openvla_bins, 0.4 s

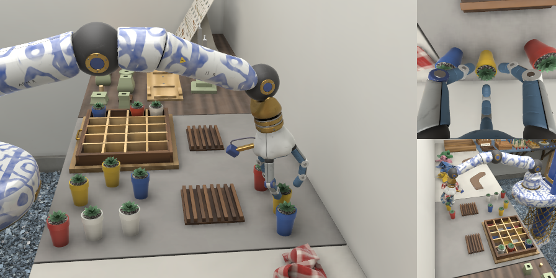R 165 103 1090, 23 86 44, 42 -50 76, 50, tips 0 -33 146, 29 17 146, -28 16 146. Base. Camera 639, 2 -90 -44

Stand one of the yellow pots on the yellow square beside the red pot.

128 138 133 128 128 128 90 128 128 128 128 128 128 128 128 128 128 128 128
